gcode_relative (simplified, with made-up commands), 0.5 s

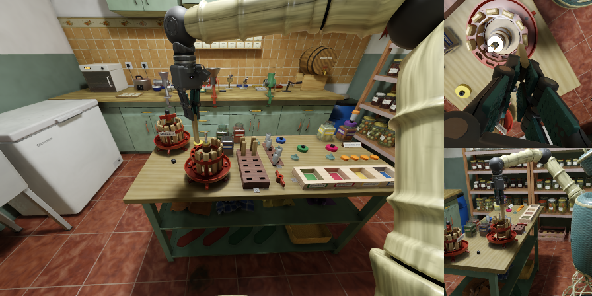R 646 13 309, -1 -1 -100, -51 86 0, 9. Base. Head -9 33. Camera 138 -14 488, 83 -13 -54, -16 -99 0

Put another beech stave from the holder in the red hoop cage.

G91 G1 X6.5 Y15.9 Z-46.8 A0.2 B0.2 C-6.4 S0.0
